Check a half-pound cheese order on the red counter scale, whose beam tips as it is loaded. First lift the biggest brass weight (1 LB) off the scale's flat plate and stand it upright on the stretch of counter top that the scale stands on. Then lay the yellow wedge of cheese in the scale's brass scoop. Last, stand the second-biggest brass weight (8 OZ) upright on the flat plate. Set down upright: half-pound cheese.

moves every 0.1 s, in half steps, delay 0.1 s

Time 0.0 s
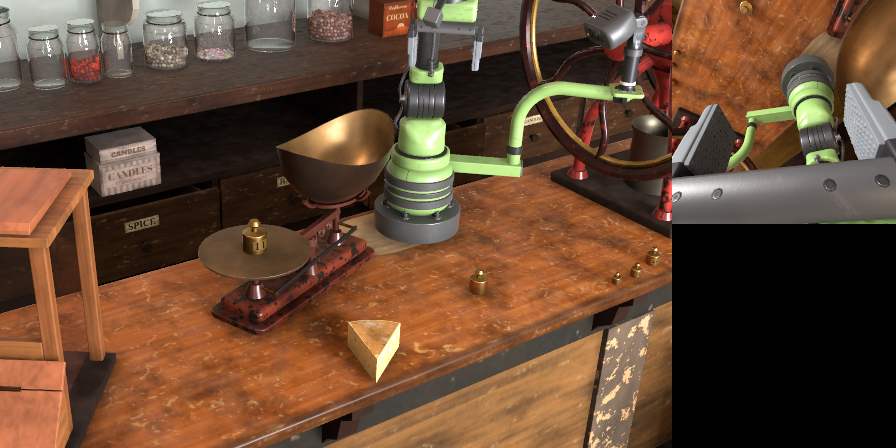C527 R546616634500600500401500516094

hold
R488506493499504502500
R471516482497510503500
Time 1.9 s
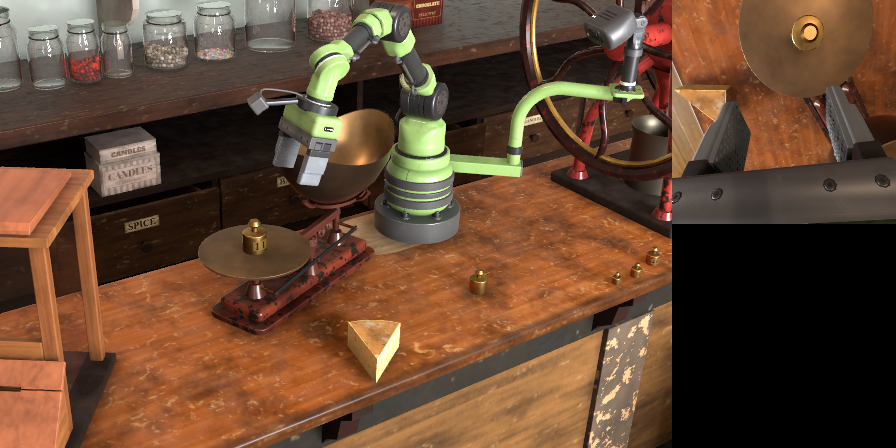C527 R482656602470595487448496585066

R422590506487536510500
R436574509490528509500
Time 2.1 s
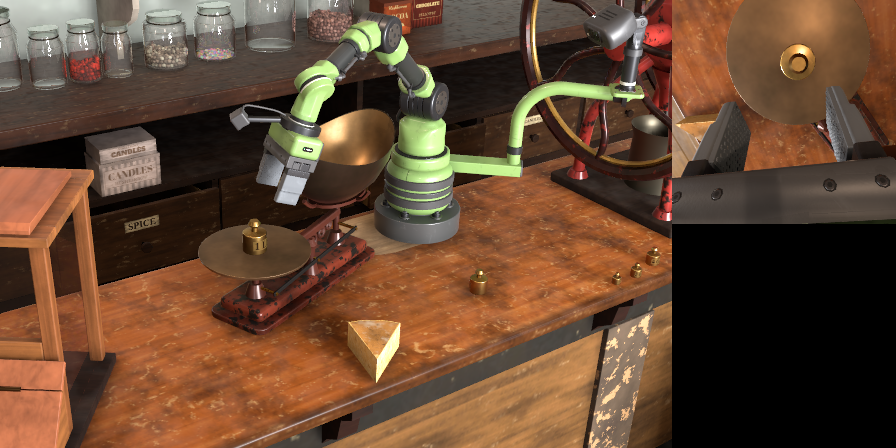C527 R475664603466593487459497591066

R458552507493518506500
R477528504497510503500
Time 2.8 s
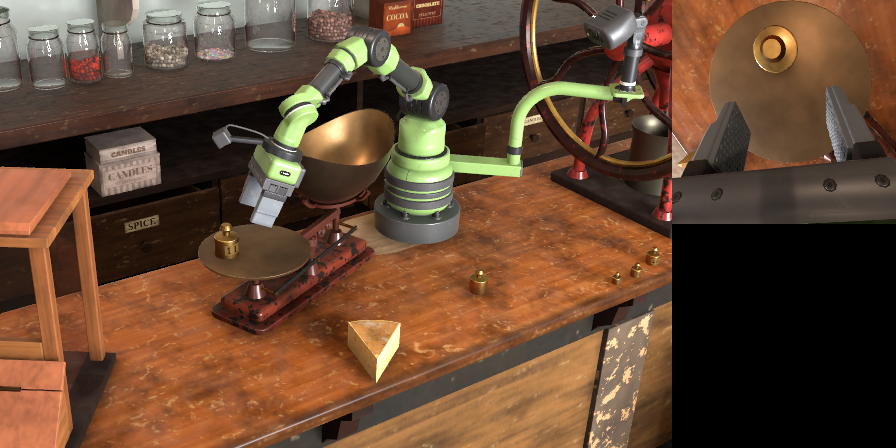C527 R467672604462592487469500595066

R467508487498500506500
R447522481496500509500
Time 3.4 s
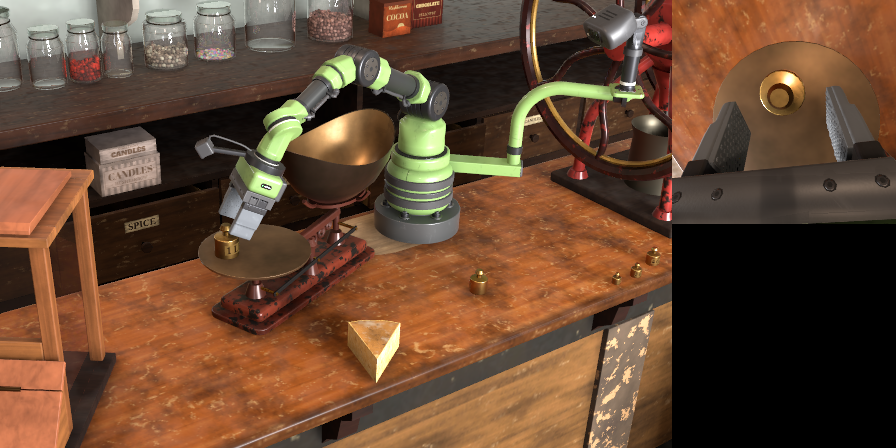C527 R458678600456589486469500595066

R489542496
R496524499
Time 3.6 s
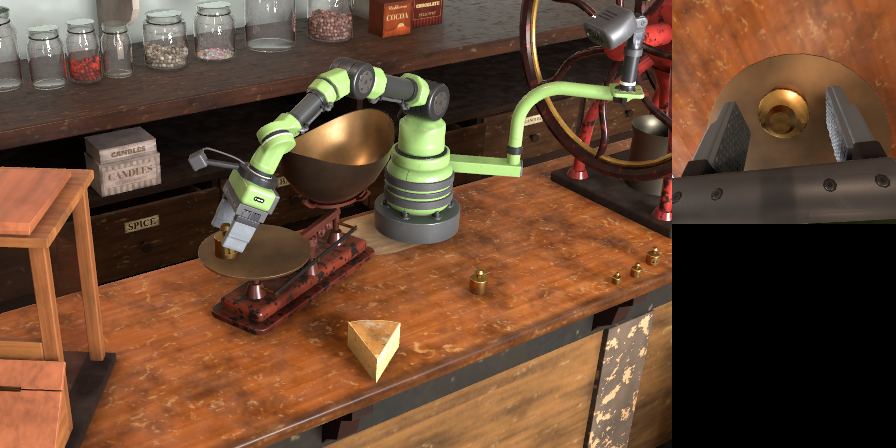C527 R455683599456589486469499595066

R498512499
hold
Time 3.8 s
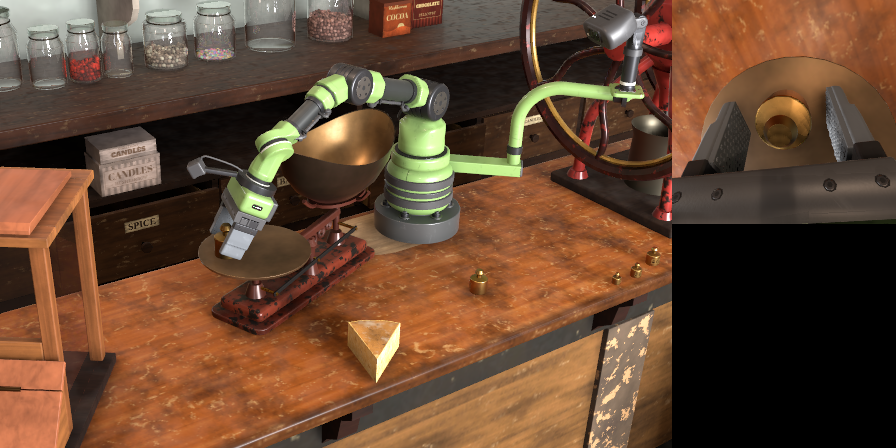C527 R455685599456588486469500595066

R500502500500500500460
R500500500500500500460
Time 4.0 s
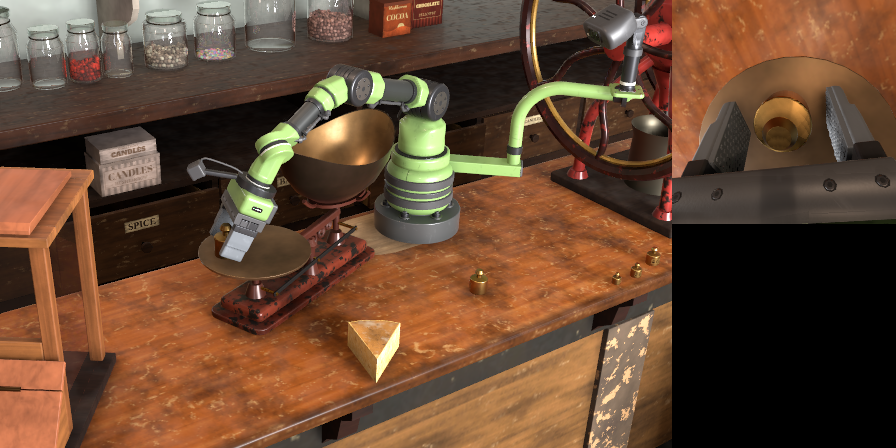C527 R455686599456588486469500595066

R500500500500500500460
R500498500500500500460
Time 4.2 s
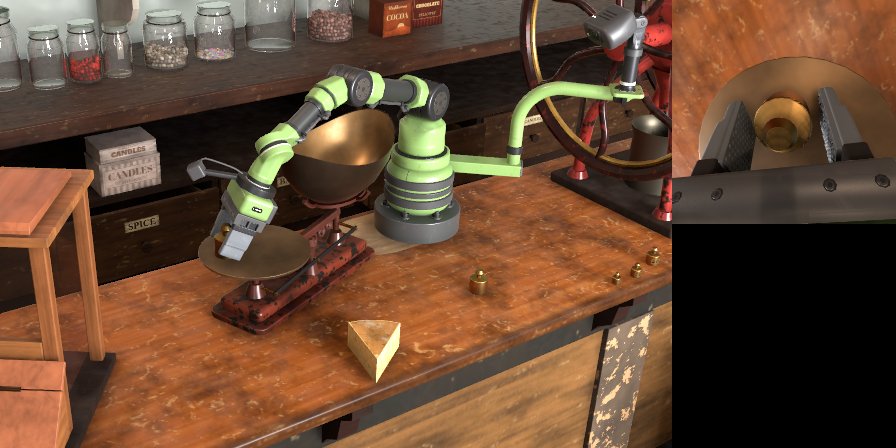C527 R455686599456588486469500595045

R500498500500500500490
R500498500500500500490
R500498500500500500490
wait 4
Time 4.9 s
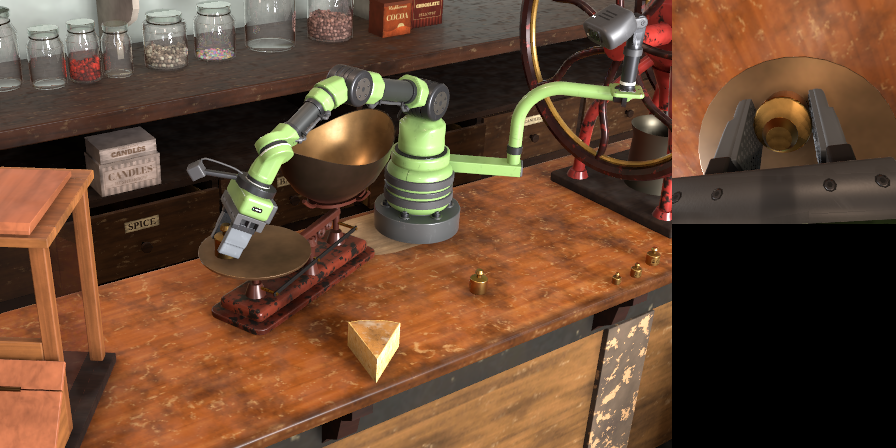C527 R455686599456588486469500595041

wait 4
R504484500
R512472498
R528456494
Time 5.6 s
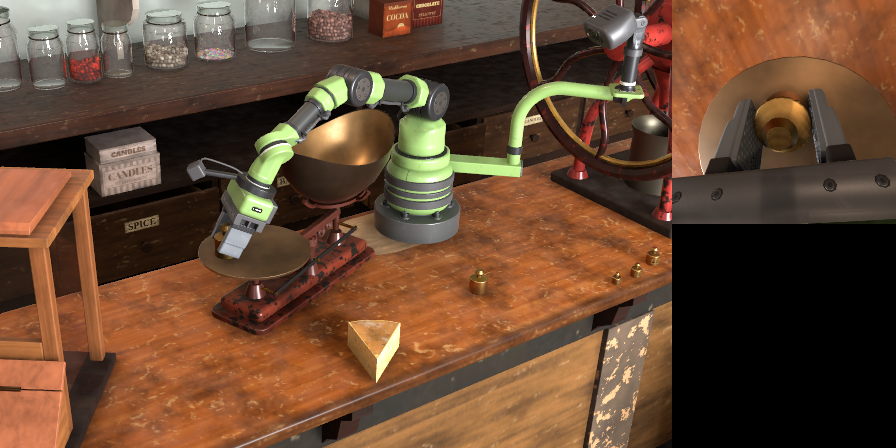C527 R455686599456589486469499595041

R549444491499498502500
R575438484499496502500
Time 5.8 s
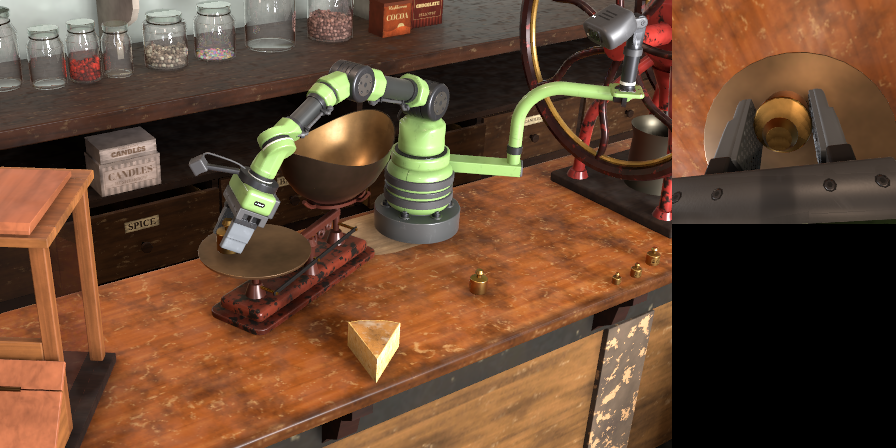C527 R457683599456589486469500595041

R596438480500494500500
R612446478500492500500
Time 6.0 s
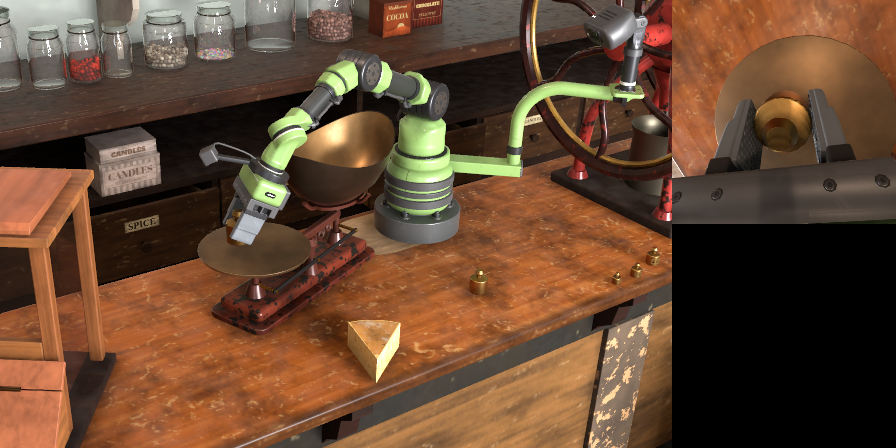C527 R462678598455588485468500595041

R622458479500492500500
R628476482500492500500
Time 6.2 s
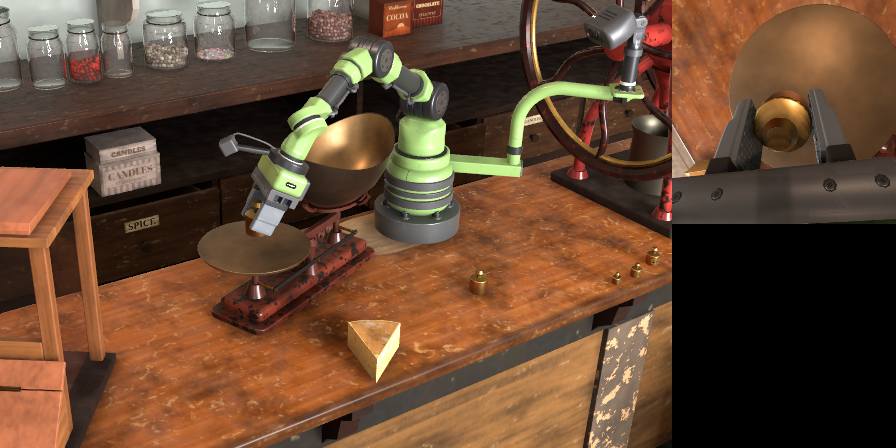C527 R471673596455588484466500594041

R629498484501492498500
R622526490501492498500
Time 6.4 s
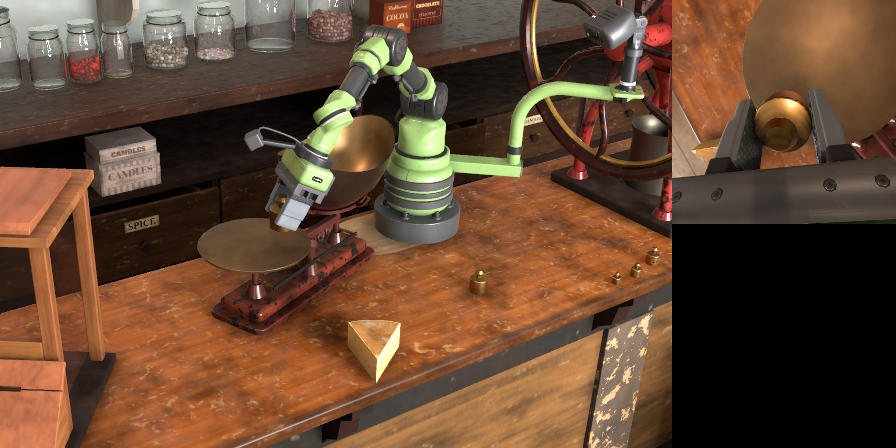C527 R481670594456588483464500593041

R614552495500490500500
R592580500500492500500
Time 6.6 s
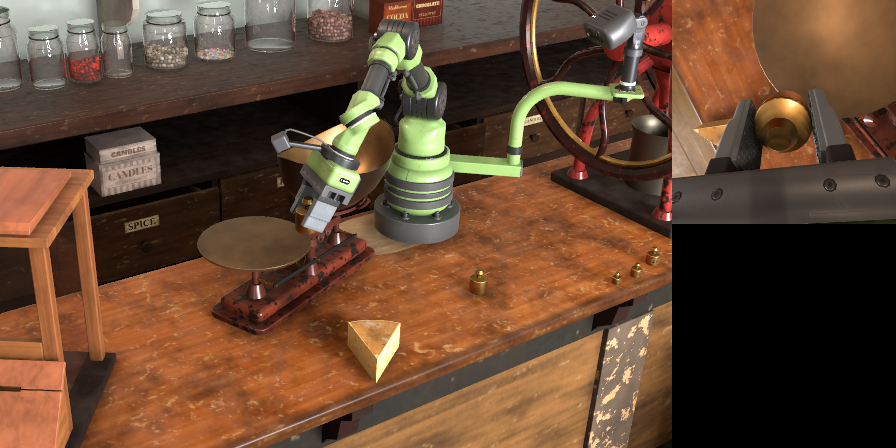C527 R492671593456588482462499592041

R571602505499492497500
R544618509499492497500
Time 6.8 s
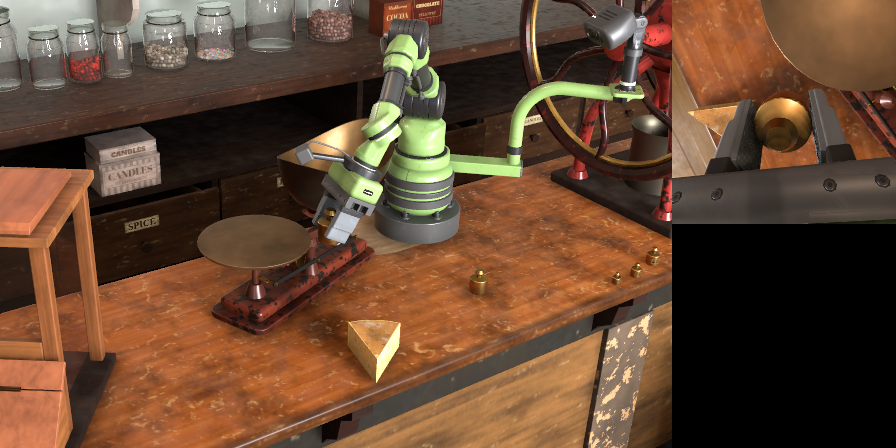C527 R500677593456588481459499591041

R524624510501492498500
R509620510501492498500
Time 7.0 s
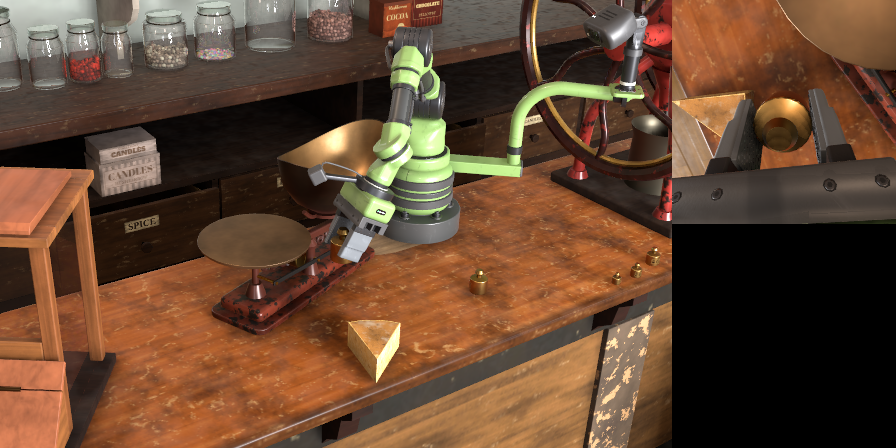C527 R504687593457588480457500591041

R502610507500492500500
R498592506
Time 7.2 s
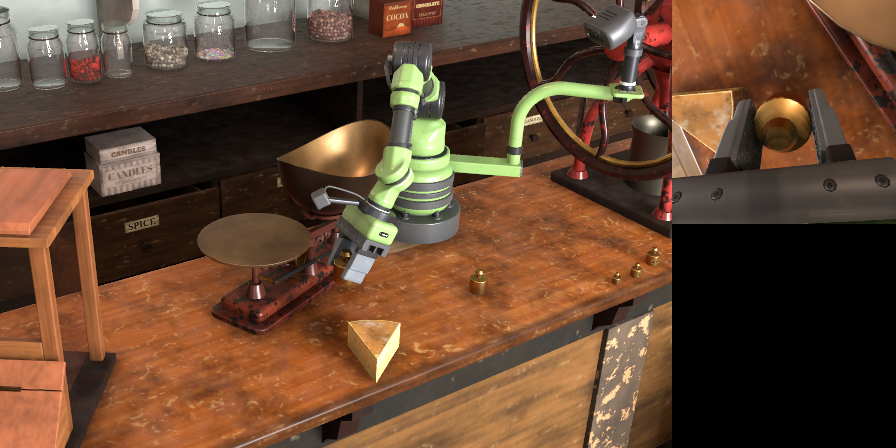C527 R505697594458588479455500589041

R499572504
R499544502
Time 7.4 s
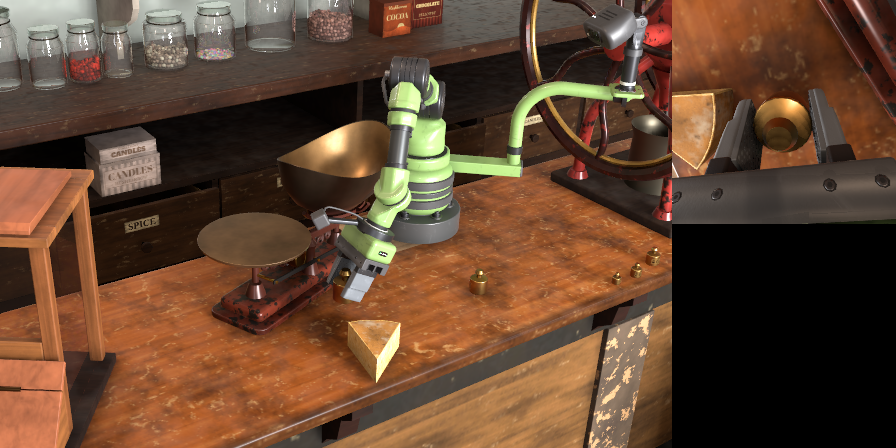C527 R505706595458588478453500588041

hold
hold
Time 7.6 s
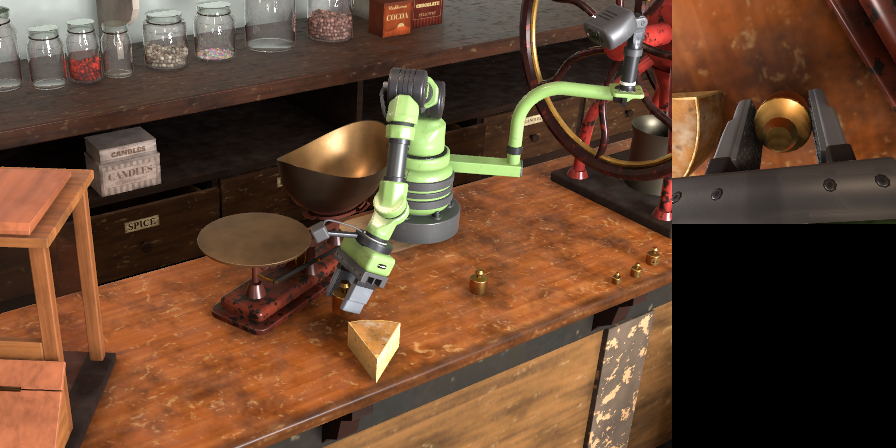C527 R505711595458588478453500588041

hold
hold
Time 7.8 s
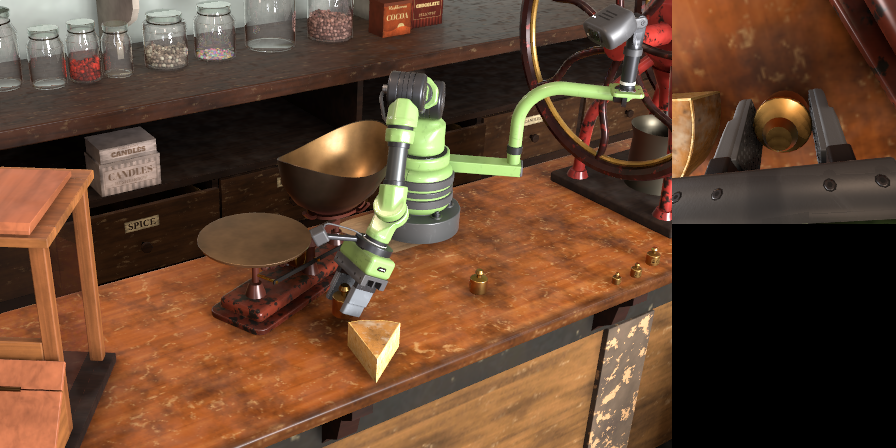C527 R505712595458588478453500588041

R500512500
R502526501
R502530501
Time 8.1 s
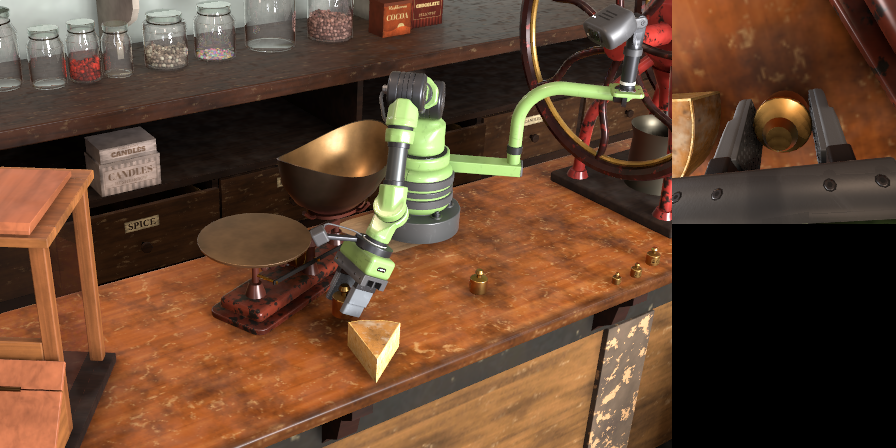C527 R505712595458588478453500588041

R502524501
R500514500
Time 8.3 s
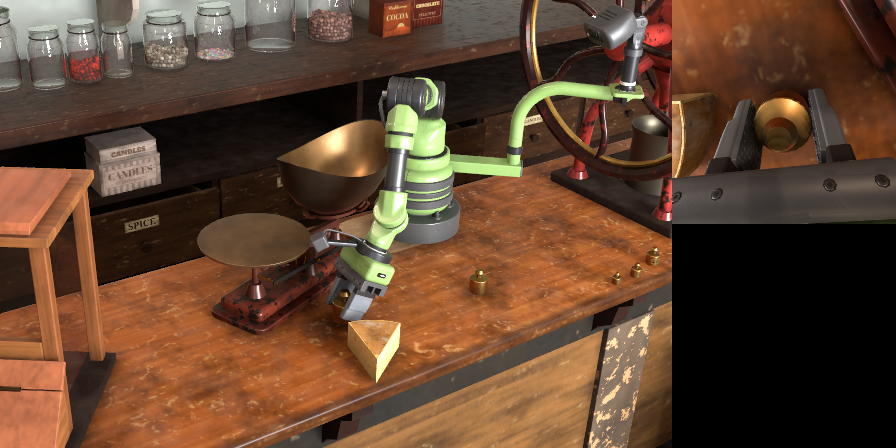C527 R505715595458588478453500588041

R500508500500498500526
hold
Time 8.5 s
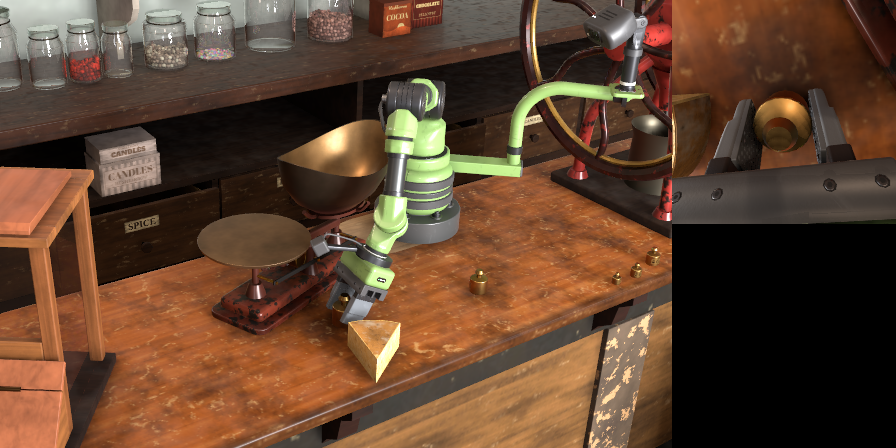C527 R505717595458588478453500588041

hold
hold
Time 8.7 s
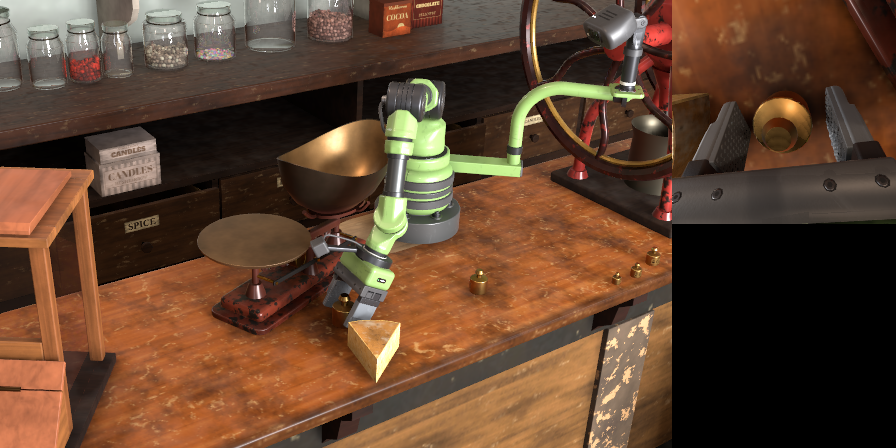C527 R505717595458588478453500588067

hold
hold
hold
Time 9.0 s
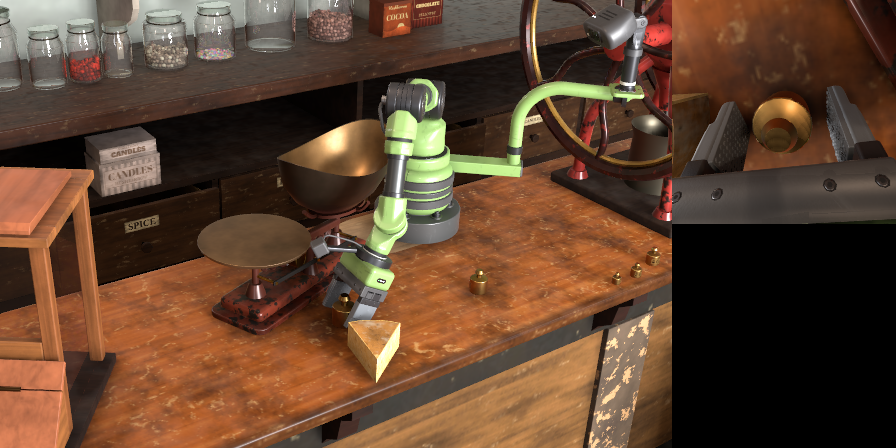C527 R505718595458588478453500588067

hold
R500502500
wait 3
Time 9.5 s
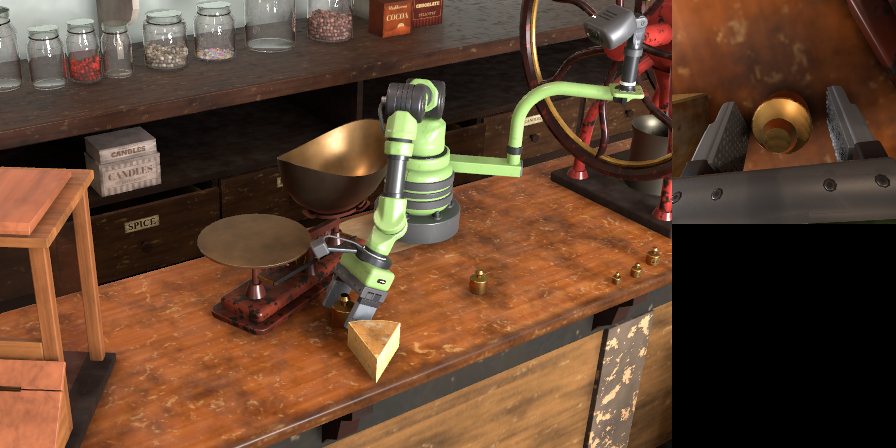C527 R505718595458588478452500588067

R501476498
R503450499500498500500
R510426497501486498500
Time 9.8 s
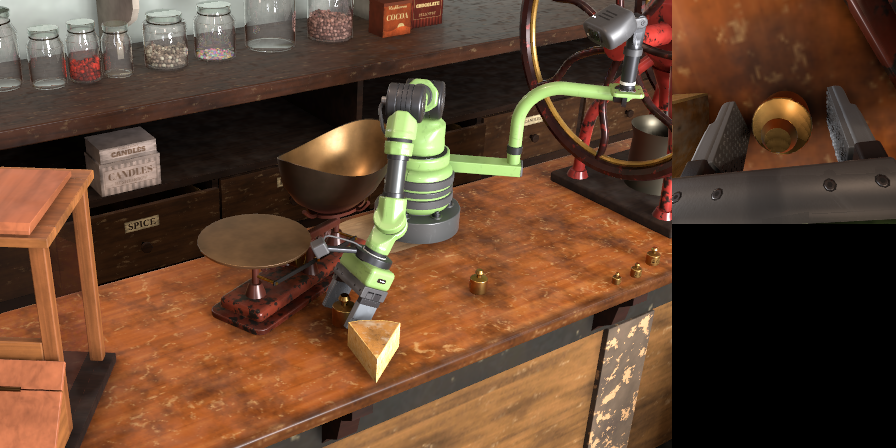C527 R505717595458588478453500588067

R515420495503472499500
R521422491503460499500
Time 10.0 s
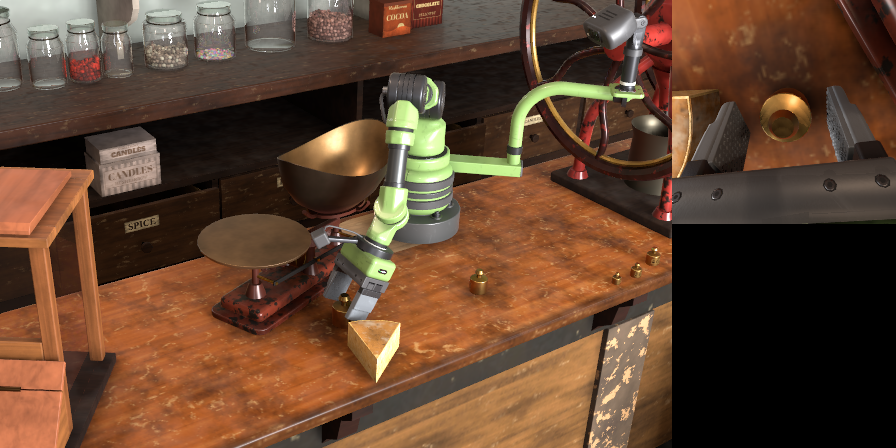C527 R506711595459588477451500587067

R525430486503454499515
R530438478503452497500
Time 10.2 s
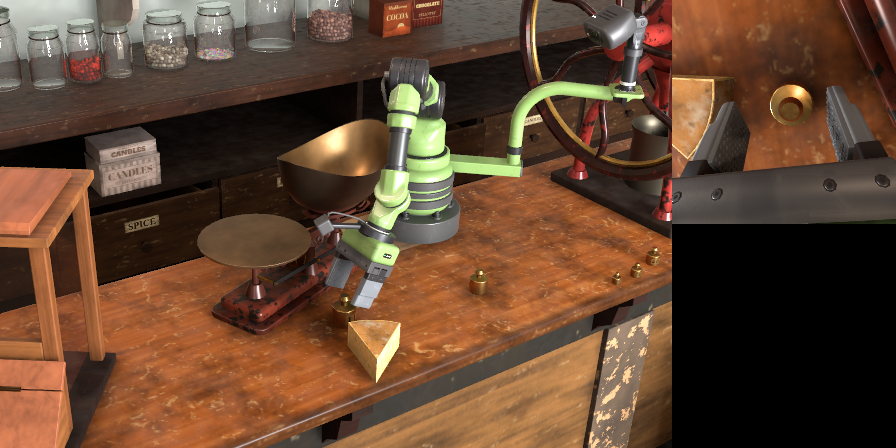C527 R507705594462589474442499581067

R531446469503450497500
R533454459503450499500
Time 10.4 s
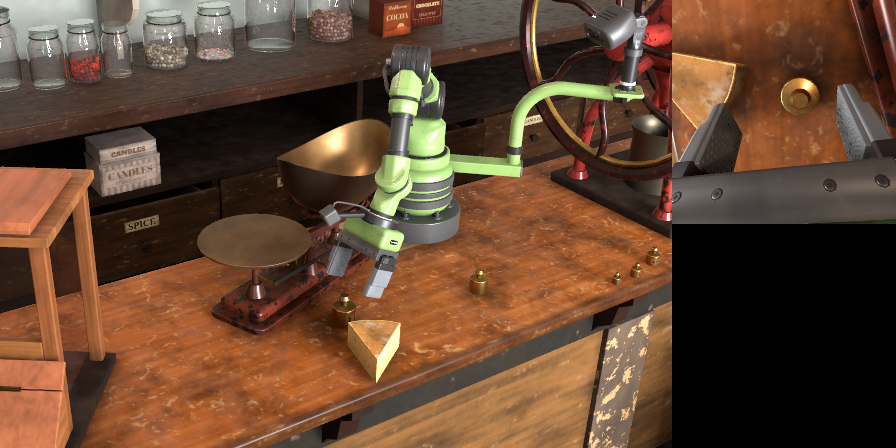C527 R509699593467589469431499572082

R531464448503448499500
R528480440503448499500
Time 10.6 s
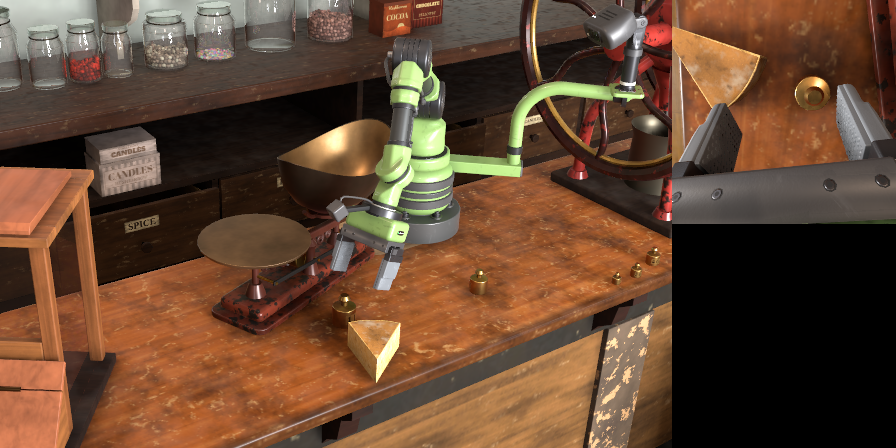C527 R512695590472590466422499562082

R525496437503448497500
R518516438503448497500
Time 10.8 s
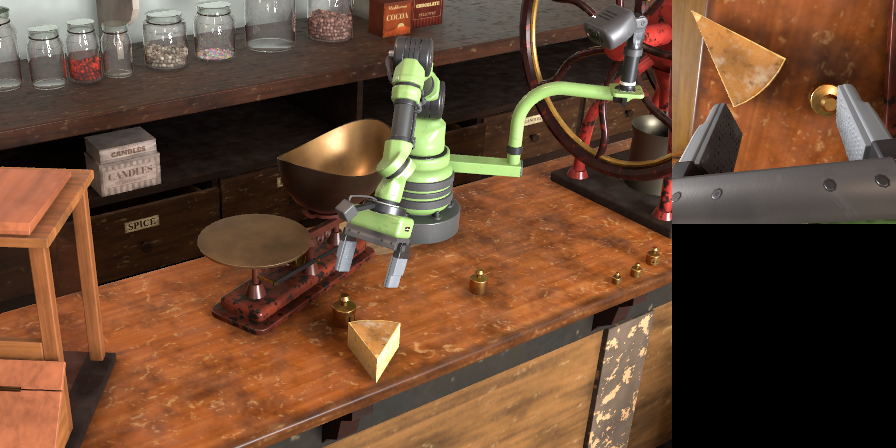C527 R515693585477590463413499550082

R512532442501448496500
R507544449501448498500
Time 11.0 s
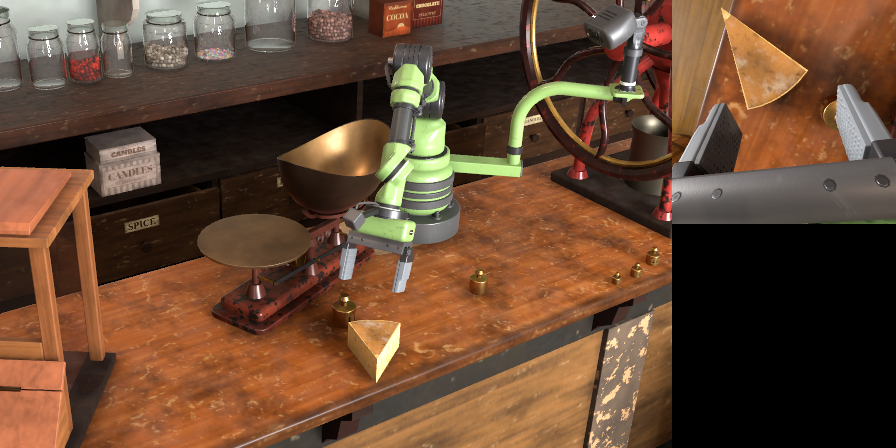C527 R516693580483591461407499537082

R504548458501450498500
R500546468501458498500
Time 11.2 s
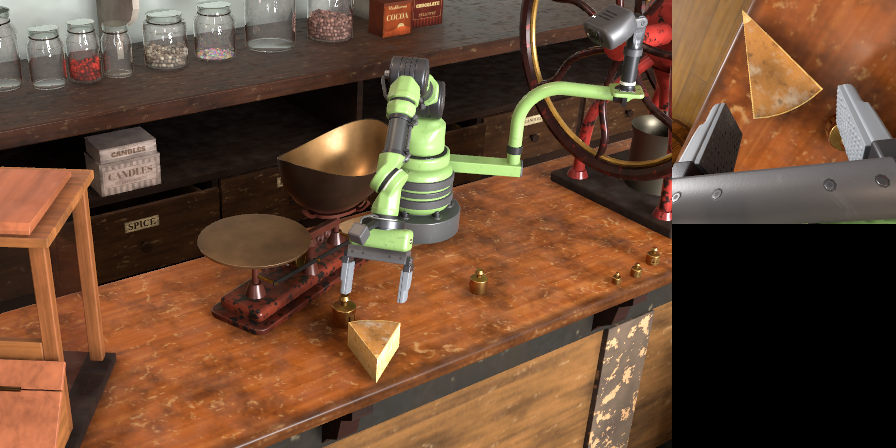C527 R517697575490591460403500523082

R499538476501468498500
R500524485500480500500
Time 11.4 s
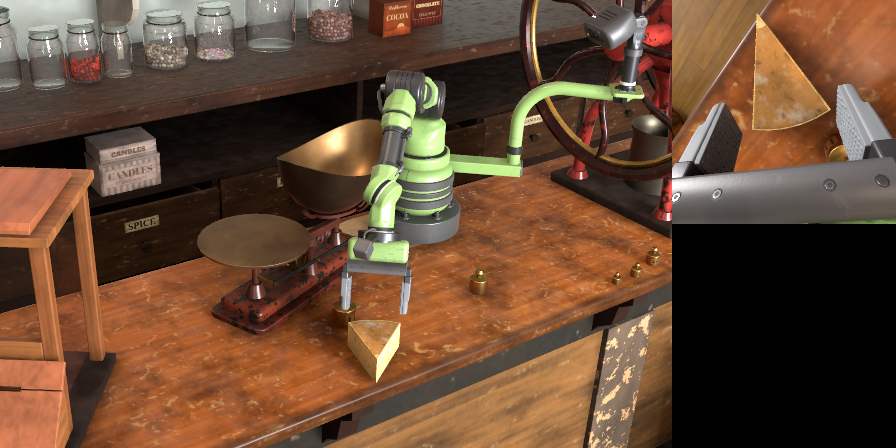C527 R517701572496591459400500510082

hold
hold
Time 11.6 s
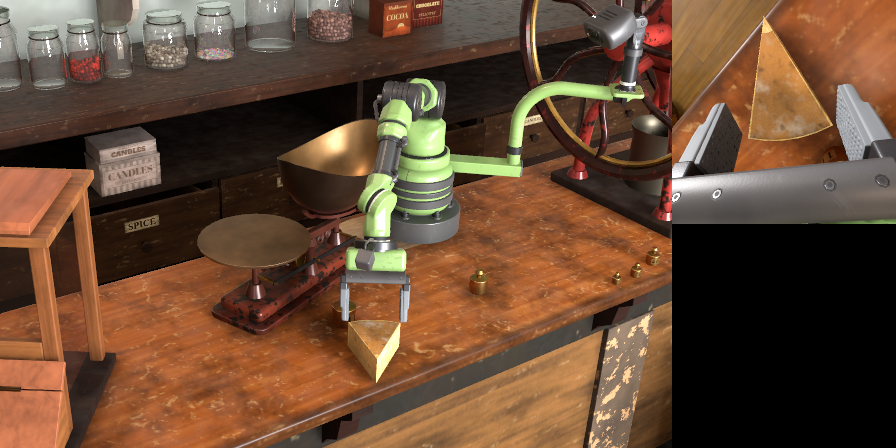C527 R517703570499591459400500503082

R500502500
hold
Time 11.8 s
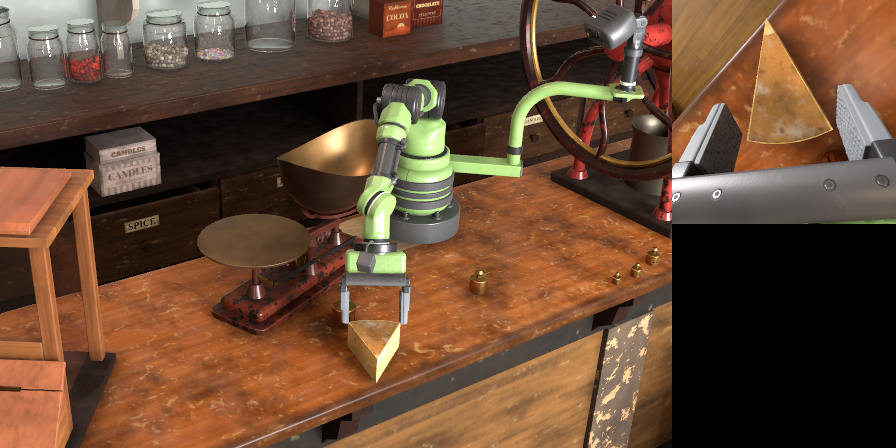C527 R517704570500591459400500501082

hold
R502508479500498500497
R502518462
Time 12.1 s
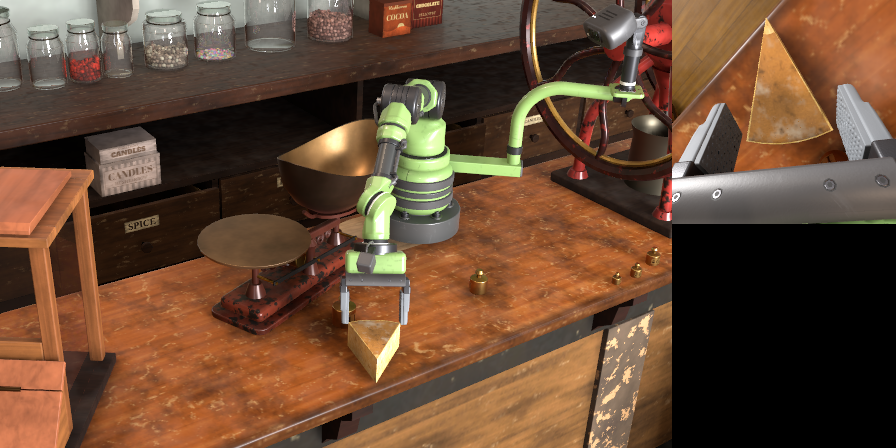C527 R517704570500591459400500501081

R503542460500498500497
R503560471
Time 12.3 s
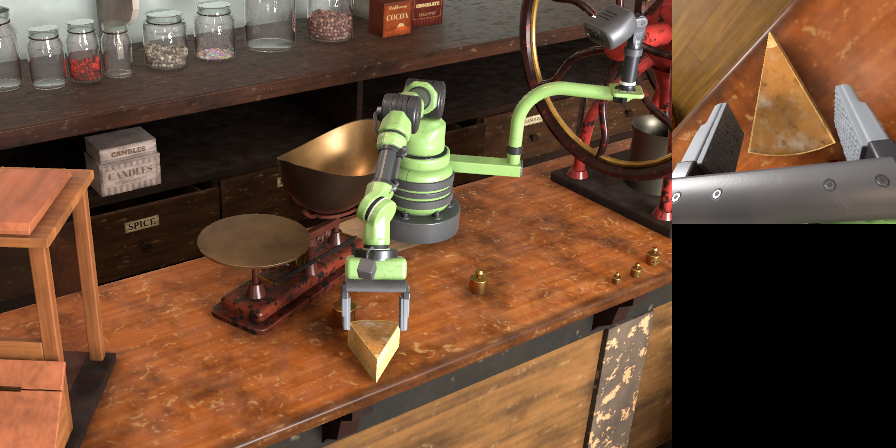C527 R517706566500591459400500500076

R501562486500500500497
R500550494
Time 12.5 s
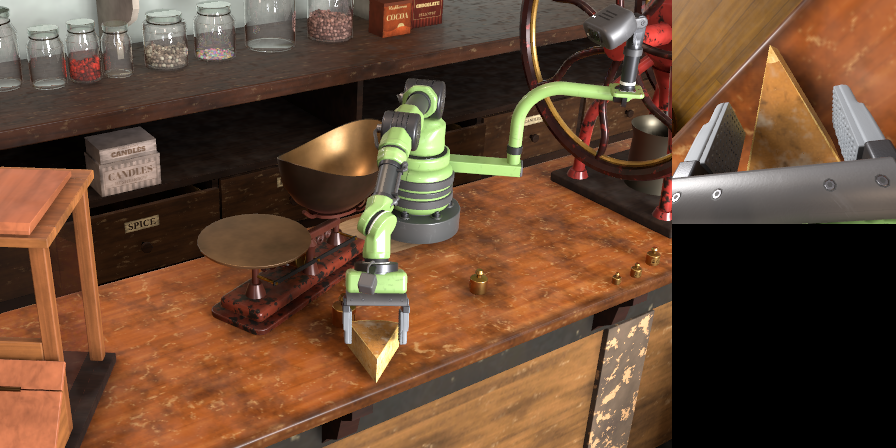C527 R518711564500591459400500500073

R501530498500500500497
hold
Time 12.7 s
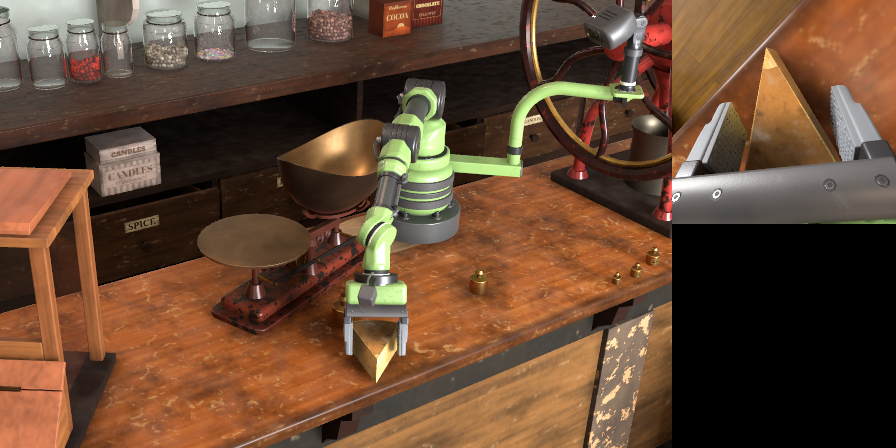C527 R518715564500591459400500500070

hold
R500500500500500500497
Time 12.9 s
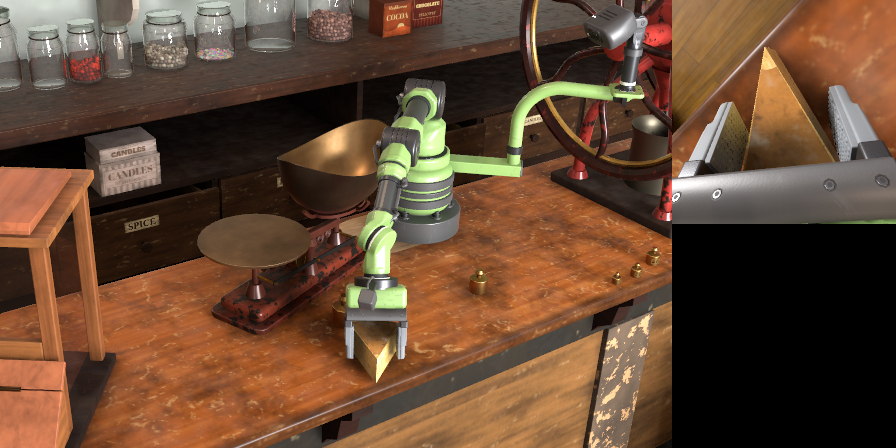C527 R518716564500591459400500500070

hold
R500500500500500500497
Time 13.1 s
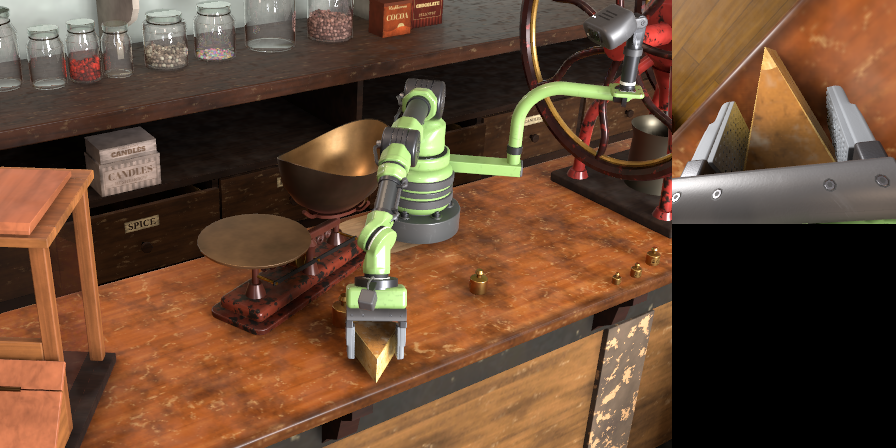C527 R518716564500591459400500500067

hold
R500500500500500500497
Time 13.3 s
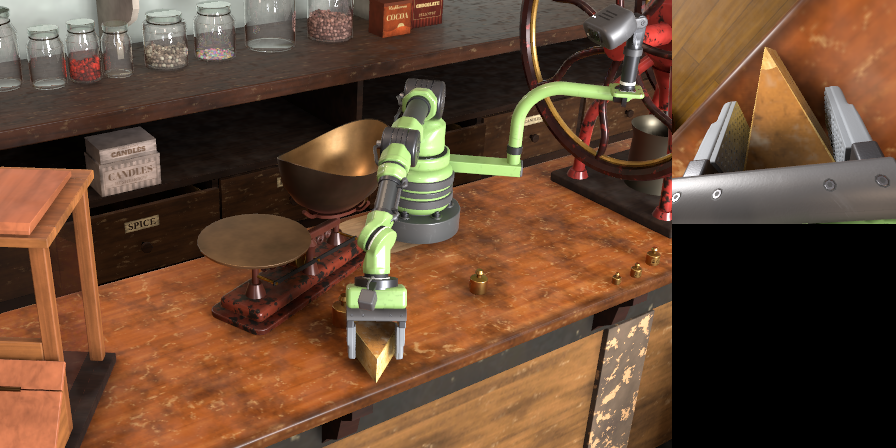C527 R518716564500591459400500500064

hold
R498500499500500500497
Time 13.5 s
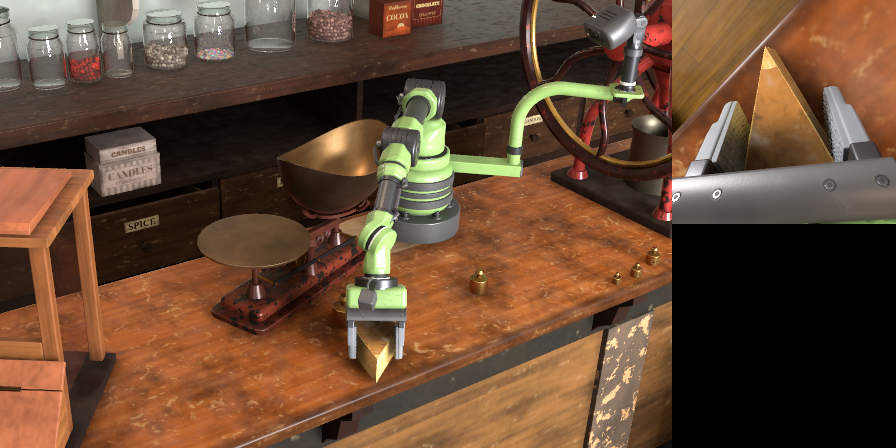C527 R518716564500591459400500500063

hold
hold
hold
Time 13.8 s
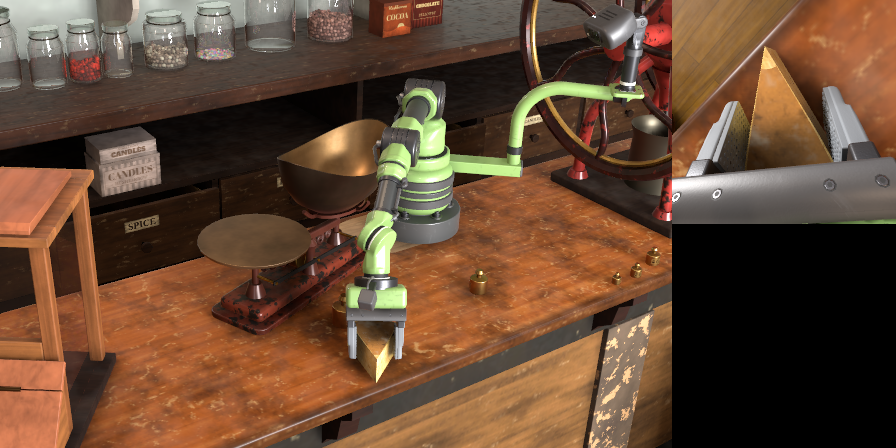C527 R518716564500591460400500500061

R500486500
R501470503
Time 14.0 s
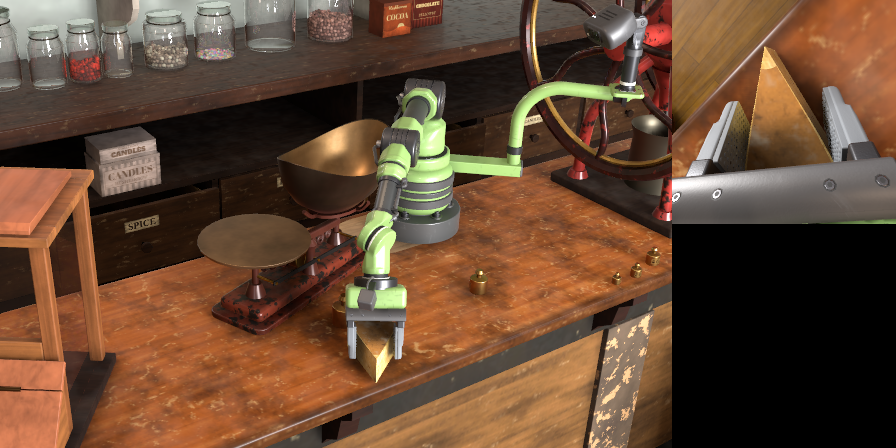C527 R518716564500591460400500500061

R501442509500504500497
R502422518503506499500
